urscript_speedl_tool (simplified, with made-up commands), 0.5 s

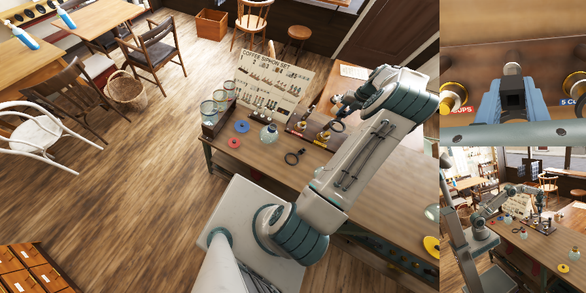R 635 604 495, 1 100 0, 86 -1 -51, 24. Base. Camera 1520, 0 89 45, 100 0 0

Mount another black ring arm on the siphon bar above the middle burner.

speedl(in_tool([-0.001, 0.000, 0.073, 0.00, 0.00, 0.00]), a=5)
rq_move(254)
set_base([0.000, 0.000, 0.000])
